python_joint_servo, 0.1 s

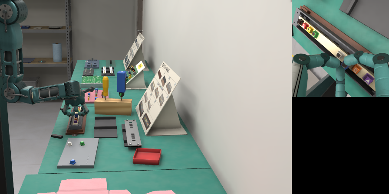R joints -10 -8 111 73 -107 97, 254 204 58, -20 46 -87, 36 -79 -50, 11, tips 0 -10 133, 14 8 137, -13 8 137. Torso joints 709. Base. Camera 1130 -1434 638, -30 92 -26, 95 31 1
arm.servo_j([-0.169, -0.144, 1.931, 1.270, -1.876, 1.691])
arm.gripper.move(0.011)
arm.move_thumb(0.000, -0.010, 0.133)
arm.move_index(0.014, 0.008, 0.137)
arm.move_middle(-0.013, 0.008, 0.137)
torso.move(0.709)
base.move(0.000, 0.000, 0.000)

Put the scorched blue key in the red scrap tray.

arm.servo_j([-0.114, -0.106, 1.970, 1.265, -1.894, 1.803])
arm.gripper.move(0.000)
arm.move_index(0.008, 0.005, 0.132)
arm.move_middle(-0.007, 0.004, 0.132)
